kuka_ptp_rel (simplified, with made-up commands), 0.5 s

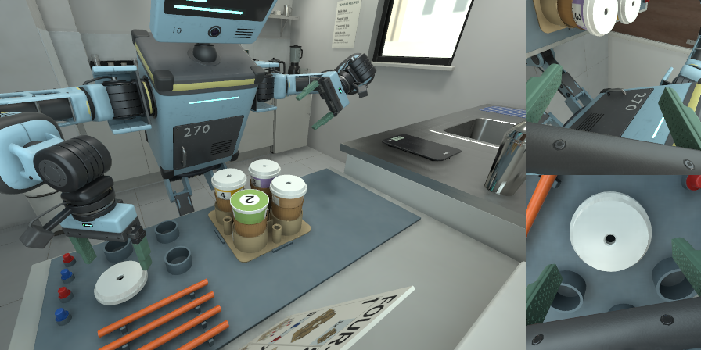R joints 127 70 -102 113 -89 84 -94, 457 -364 82, 0 1 -100, -68 -73 -1, 110. L joints 118 75 -74 119 -35 71 -157, 381 206 276, -16 -83 -54, -23 -50 84, 97. Torso joints 377. Base. Camera 883 -322 446, -71 51 -48, 58 82 1

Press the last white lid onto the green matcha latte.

R: PTP_REL {A1 -3.98, A2 -1.19, A3 -1.23, A4 -2.26, A5 -3.38, A6 -3.77, A7 -0.66}
L: PTP_REL {A1 0.01, A2 0.05, A3 0.02, A4 0.06, A5 0.01, A6 -0.01, A7 0.01}
L: GRIP(96.6)
